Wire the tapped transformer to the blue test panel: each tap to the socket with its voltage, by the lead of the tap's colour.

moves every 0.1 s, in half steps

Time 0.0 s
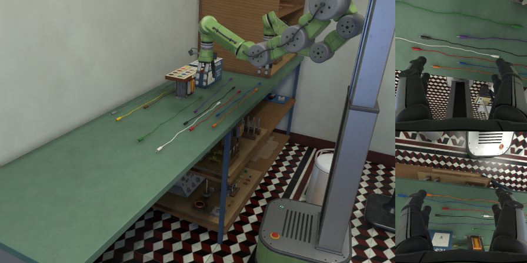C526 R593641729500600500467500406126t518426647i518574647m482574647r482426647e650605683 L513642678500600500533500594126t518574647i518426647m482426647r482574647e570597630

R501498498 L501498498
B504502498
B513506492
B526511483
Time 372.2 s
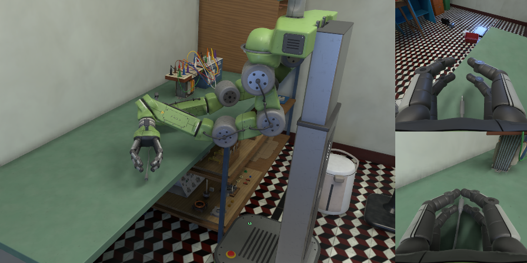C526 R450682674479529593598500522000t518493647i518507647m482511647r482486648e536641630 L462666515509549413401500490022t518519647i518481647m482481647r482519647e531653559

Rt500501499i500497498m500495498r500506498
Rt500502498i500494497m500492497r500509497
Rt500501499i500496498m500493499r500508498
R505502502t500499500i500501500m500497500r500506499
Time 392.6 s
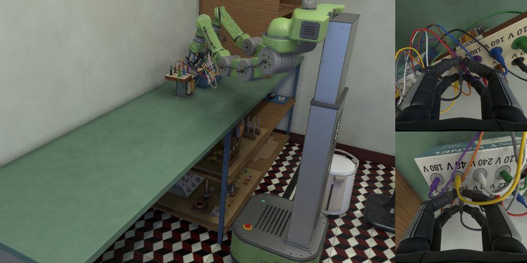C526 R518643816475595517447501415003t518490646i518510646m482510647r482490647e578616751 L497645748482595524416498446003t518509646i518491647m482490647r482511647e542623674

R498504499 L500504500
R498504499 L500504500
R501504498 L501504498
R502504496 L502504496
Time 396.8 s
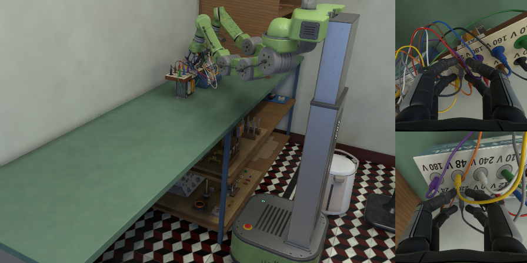C526 R517642816475596516447500415014t518485647i518515647m482516647r482485646e578615752 L498643749484596524416499446013t518515647i518486646m482484646r482515647e541621674

hold
Lr500501500
hold
Rt500506500i500495500m500495500r500504500 Lt500494499i500505500m500504500r500496500
hold
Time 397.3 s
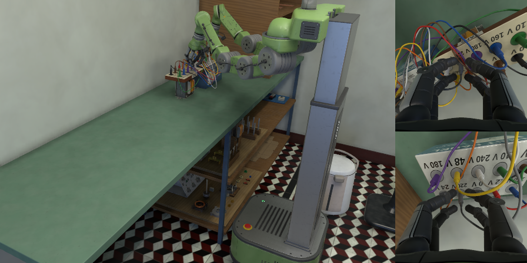C526 R517641816475596515447499415013t518486647i518514646m482515647r482485646e577613752 L497641749484596524416500446013t518514647i518486647m482485646r482515646e541619675

Rt500506500m500495500r500504500 Lt500495500m500504500
Rt500506500i500495500m500495500r500504500 Lt500496500i500505500m500504500r500496500
Rt500506500i500495500m500495500r500504500 Lt500496500i500505500m500504500r500496500
Rt500506500i500495500m500495500r500504500 Lt500495500i500505500m500504500r500496500
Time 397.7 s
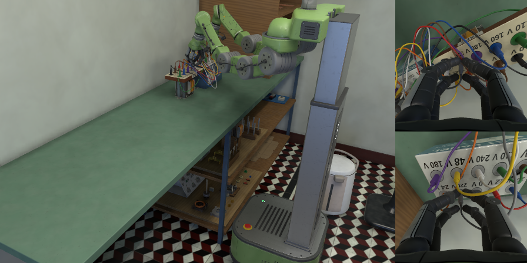C526 R517641816475596515447499415000t518494647i518509647m482509647r482490646e577613752 L497641749484596524416500446000t518508646i518492647m482489646r482509646e541619675

Rt500506500i500495500m500495500r500505500 Lt500496500i500505500m500504500r500496500
Ri500494499m500494499r500505500 Lt500495500i500506500m500505500r500496500
Rt500505499i500493499m500493499r500506500 Lt500494500i500507499m500505500r500495500
Ri500492498m500493499r500507499 Lm500506500r500494500
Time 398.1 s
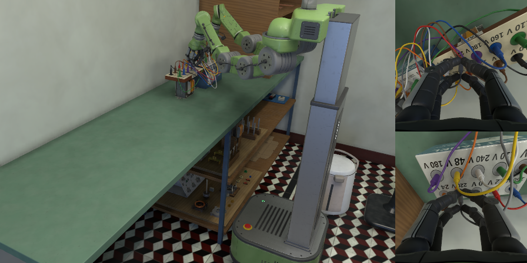C526 R517640816475596515447500415000t518496648i518508648m482507648r482491648e577613752 L497641749484596524416500446000t518506648i518493649m482491648r482508648e541619675

Rt500508496i500490495m500491496r500509496 Lm500507499r500496499
Rt500522487i500470482m500471482r500528483 Lt500491496i500514494m500512495r500489495
Rt500535474i500453461m500454461r500545463 L502502496t500477486i500534479m500531481r500469481
Rt500543462i500445443m500447443r500553446 Lt500464473i500550458m500547461r500452461
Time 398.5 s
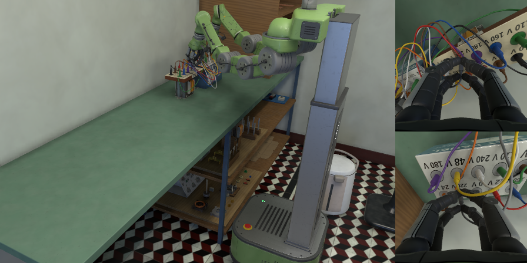C526 R517641816475596515447499415000t518498647i518507648m482505647r482494646e577613752 L497641749484596524416500446000t518504648i518493649m482492648r482508648e541619675

Rm500448445 Lt500457462i500556439m500555443r500445443
Rt500541464r500552447
Lt500459464m500554444
Ri500445443
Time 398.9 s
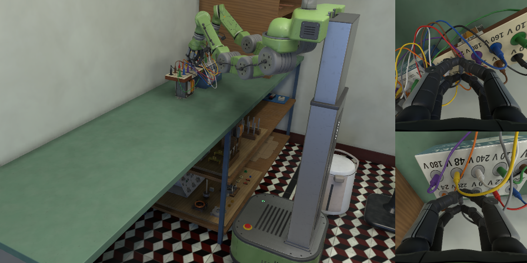C526 R517641816475596515447499415000t518499646i518507648m482505647r482494646e577613752 L497641749484596524416500446000t518501646i518493649m482493647r482507647e541619675

Li500557439m500554445
Lm500552446r500448446
hold
hold
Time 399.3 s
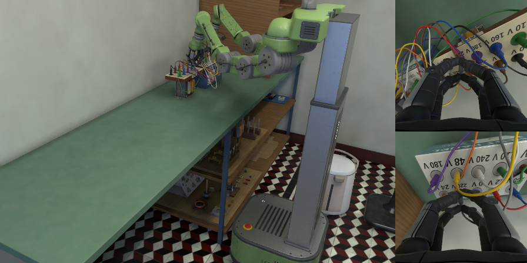C526 R517641816475596515447499415000t518499646i518507648m482504646r482494646e577613752 L498641749484596524416500446000t518501646i518493649m482495646r482505646e541619675

hold
hold
hold
hold
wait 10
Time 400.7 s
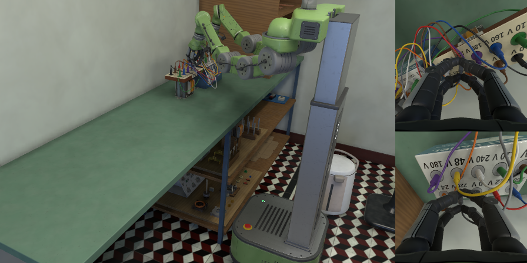C526 R517641816475596515447499415000t518499646i518507648m482504646r482494646e577613752 L497641749484596524416500446000t518501646i518493649m482495646r482505646e541619675

hold
hold
hold
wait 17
R503498499 L502500496
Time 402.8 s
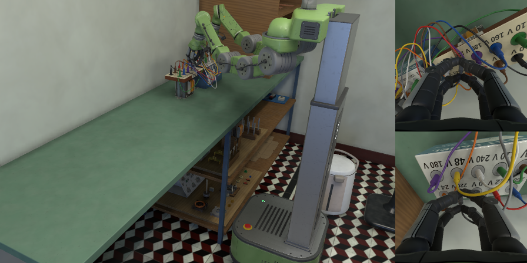C526 R517641816475596515447499415000t518499646i518507648m482504646r482494646e577613752 L497641749484596524416500446000t518501646i518493649m482495646r482505646e541619675

R503500499 L502502496
R503504499 L502506496
R501510498 L500512496
R501516498m500449446 L500518496m500552447
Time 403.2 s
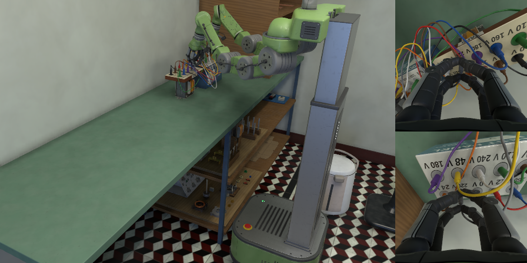C526 R517641816475595515447500415000t518499646i518507648m482504646r482494646e578613752 L498641749484596525416500446000t518501646i518493649m482495646r482505646e541619675

R501522498 L500524496
R501526498 L499528497r500448447
R498532499 L498532499
R498536499 L498538499497500497500
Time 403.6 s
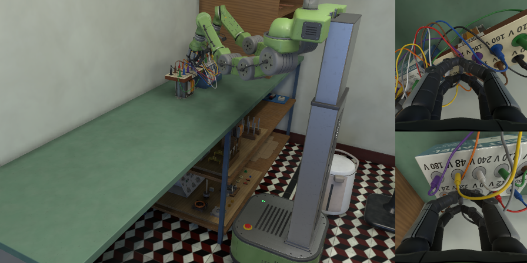C526 R518642816473595517447500415000t518499646i518507648m482504646r482494646e578615752 L498642748483595526416500446000t518501646i518493649m482495646r482505646e541621674

R497540501 L498544499
R497536501 L496546498
hold
hold
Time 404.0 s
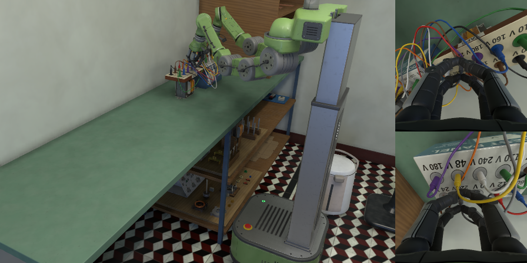C526 R518643816473595518447500415000t518499646i518507648m482504646r482494646e578617752 L498642748482594528416500446000t518501646i518493649m482495646r482505646e541622674

L497544501
hold
hold
hold
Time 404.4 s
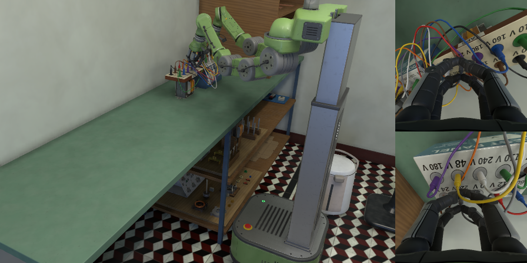C526 R518643816473595518447500415000t518499646i518507648m482504646r482494646e578617752 L498642748482594528416500446000t518501646i518493649m482495646r482505646e541622674

hold
R497526501 L500526500
R497516501 L500514500
R498508499 L500506500
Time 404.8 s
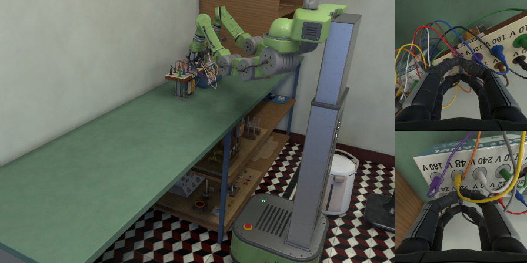C526 R518643816473595517447500415000t518499646i518507648m482504646r482494646e578616752 L498643748483595527416500446000t518501646i518493649m482495646r482505646e541622674

R498504499t500539465i500445444m500449447r500551448 L500500500t500461466i500556441m500551449r500448448
R498502499t500530477i500454462m500458465r500542465 L501498498t500471477i500548459m500542465r500457465
Rt500506493i500481487m500485489r500516489 Lt500494494i500520487m500516490r500484490
Rt500488500i500505498m500508500r500494500 Lt500512500i500495497m500493500r500507500
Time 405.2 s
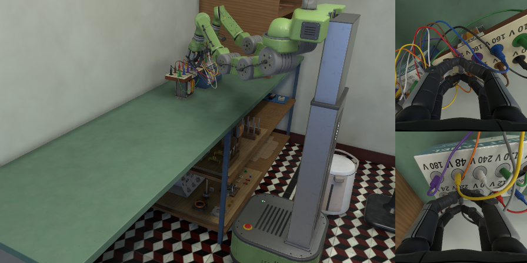C526 R517642816475595516447500415000t518498646i518507647m482504646r482494646e578615752 L497643748484596525416500446000t518503646i518494648m482494646r482506646e541620674

Rt500487501i500508500m500512501r500490501 Lt500512501i500491499m500490501r500511501
Rt500490501i500509501m500513502r500488502 Lm500491500r500510501
Rm500512502r500490502 Lt500507501i500493501m500492501
Rm500504500r500497500 Lm500497500r500502500
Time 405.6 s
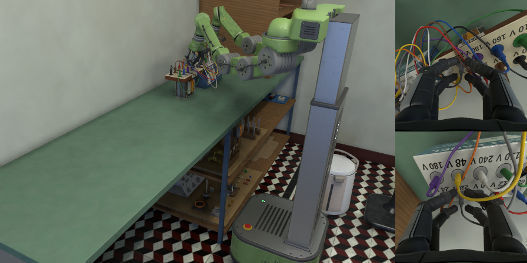C526 R517643816475596515447499415013t518485646i518514647m482516647r482484647e578615752 L497643749485596524416500446012t518514647i518486647m482484646r482516647e541620674

Rm500499500 Lt500503500m500501500
hold
Lr500499500
hold
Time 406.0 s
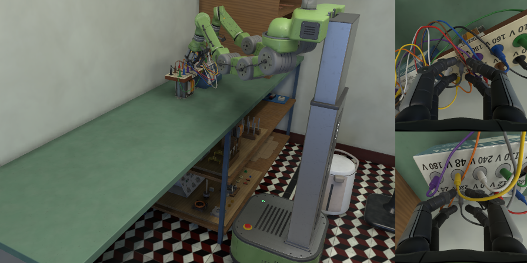C526 R517643816475596515447499415014t518485646i518515647m482515647r482485646e578615752 L497643749485596525416500446015t518516646i518485647m482485646r482516647e541620674

Rr500501500
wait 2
R503498497
R503500497 L503498497t500500501
R503500497
hold
Lt500499500
hold
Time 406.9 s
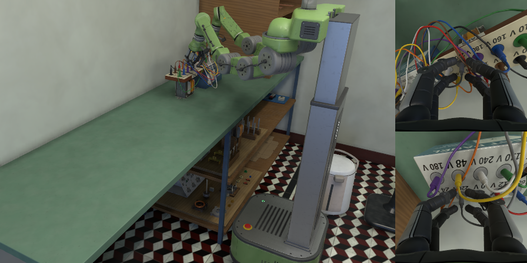C526 R517643817475596515447499415014t518485646i518515647m482515647r482485646e578615752 L498643749485596525416500446015t518516647i518485647m482485646r482516647e541620674

R504484495 L502488495
R508462492 L503470493
R510440491t500496500i500504500m500504500r500496500 L505452489t500504499i500496500m500496500r500503500
R514430489 L508442486
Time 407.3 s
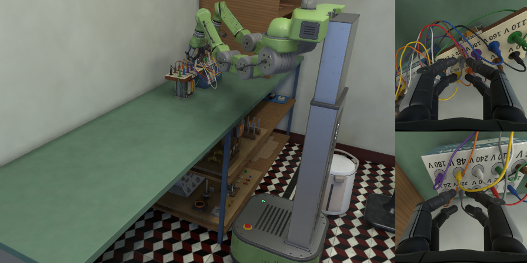C526 R519635816475596515447500415017t518483646i518516647m482517647r482484646e578611752 L498636748484596525416500446017t518517647i518483647m482484647r482516647e541617675

R518426484502500501500t500495500i500506500m500506500r500494500 L510438483t500503500m500496500r500503500
R524428480503500503500t500491500i500510500m500509500r500490500 L513436482500498500500
R534436473504500506500t500487500i500514500m500514500r500486500 L518438479503494503500t500505500i500495500m500495500r500506500
R546444466506498511500t500483500i500517500m500517500r500483500 L527442475507490505500t500510500i500490500m500490500r500511500
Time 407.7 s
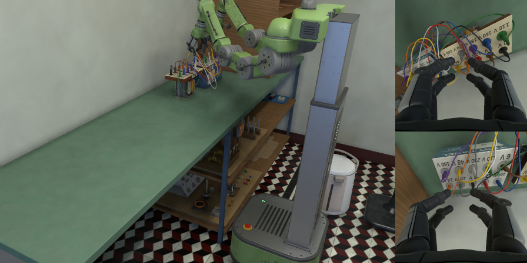C526 R524621812471594518447500415040t518472646i518528647m482527647r482473646e580605751 L501623745482595526417500444025t518521647i518479647m482479647r482521647e541611675

R555454459506498516500t500482500i500518500m500519500r500481500 L534450467508484506500t500515500i500485500m500485500r500516500
R560458454508498517500t500482500i500519500m500519500r500481500 L541456461509480509500t500518500i500482500m500482500r500518500
R560462452508496517500t500482500i500519500m500519500r500480500 L546462459511476509500t500518500i500481500m500481500r500519500
R558468453508496517500t500482500i500520500m500519500r500481500 L547466458513474510500t500519500i500480500m500480500r500519500
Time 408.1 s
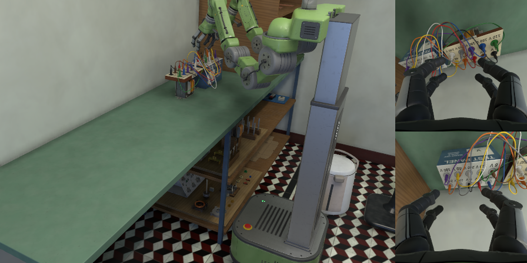C526 R536613803459588523449499414084t518449647i518549647m482550647r482450647e590611745 L509614738472591530427500432066t518542647i518459647m482460647r482541647e549611670

R554478456506498516500t500485500i500516500m500516500r500484500 L546472459513474510500t500518500i500480500m500480500r500519500e549504465
R550488461506498516500 L543484462511476509500t500518500i500481500m500480500r500519500e548508466
R549494463506498516500 L540490465509476509500
R549496463507496514500e552522457 L540496465509476509500
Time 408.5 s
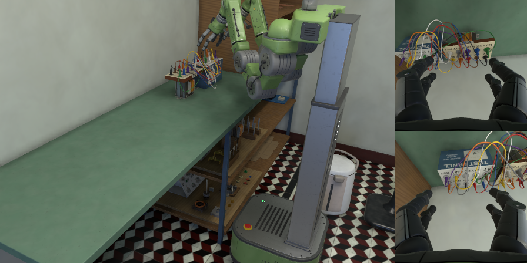C526 R546610795449581527450497414108t518438647i518562647m482562647r482438647e599620739 L517611730461586532440502420106t518562647i518439647m482438647r482561647e559614663

R549494463505496513500e550520457 L541494466511476509500i500497499e545516467
R550494461506498516500 L542498464511476509500
R541496468505498513500 L533498471509482509500
R521496483e512518499 L515496485505490504500
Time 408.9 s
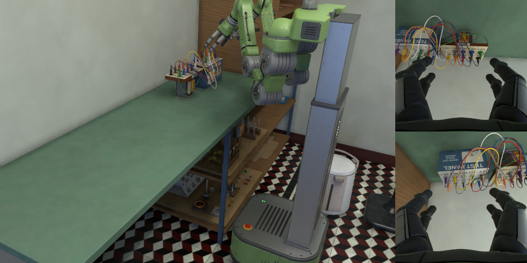C526 R555608789441575530452497412109t518437647i518562647m482562647r482438647e609625732 L524610724451581532452505413109t518562647i518437646m482437647r482562647e567618656

Re500504504
R496502500 L497502501
hold
hold
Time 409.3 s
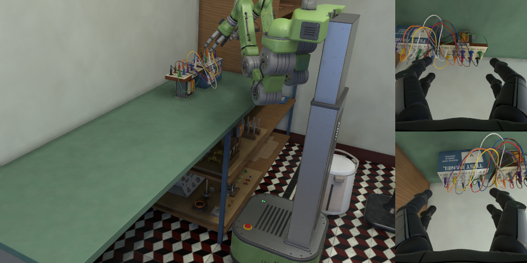C526 R554609789441575529452496412109t518437647i518562647m482562647r482438647e609626732 L524610725451581531452505412109t518562647i518437646m482437647r482562647e567618656

hold
hold
R503498497 L503500499
L503500499
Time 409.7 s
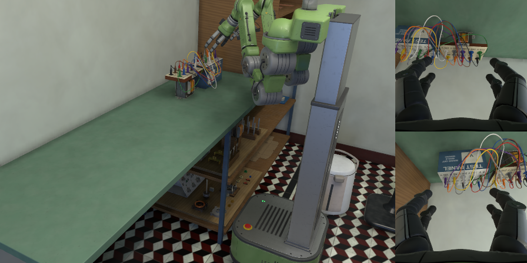C526 R555609789441575529452496412109t518437647i518562647m482562647r482438647e609626732 L524610725451581531452505412109t518562647i518437646m482437647r482562647e567618656

hold
hold
hold
hold
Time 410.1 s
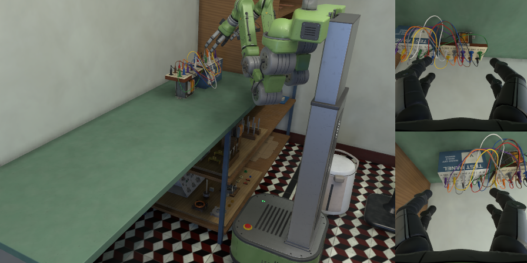C526 R555609789441575529452496412109t518437647i518562647m482562647r482438647e609626732 L524610725451581531452505412109t518562647i518437646m482437647r482562647e568618656

hold
hold
hold
hold
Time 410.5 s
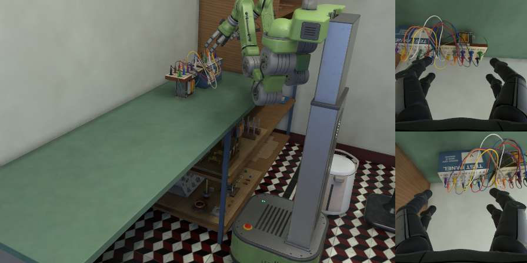C526 R555609789441575529452496412109t518437647i518562647m482562647r482438647e609626732 L524610725451581531452505412109t518562647i518437646m482437647r482562647e568618656

done
